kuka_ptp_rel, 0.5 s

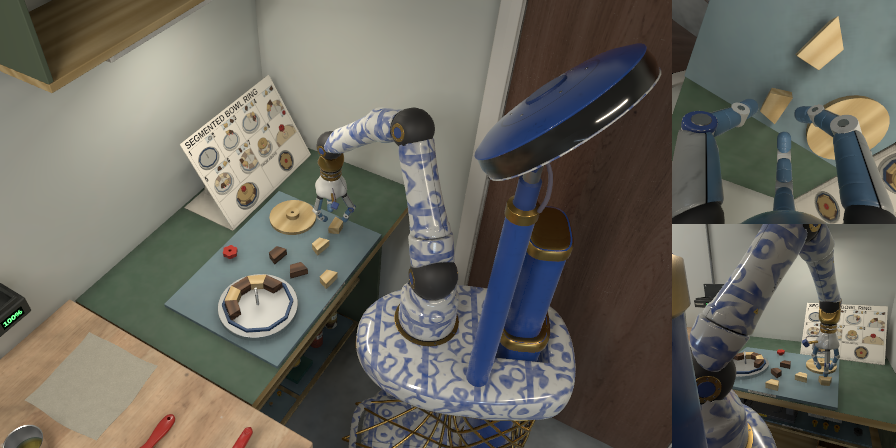R joints 72 29 27 107 -18 48 -20, 342 -346 73, 0 0 -100, 96 -28 0, 42, tips 0 -41 147, 19 11 147, -20 12 146. Torso joints 537. Base. Camera 161 1000 1380, 9 -70 -70, -99 -12 -1

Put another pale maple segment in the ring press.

PTP_REL {A1 -0.98, A2 2.85, A3 -1.72, A4 0.36, A5 -1.45, A6 -3.17, A7 1.10}
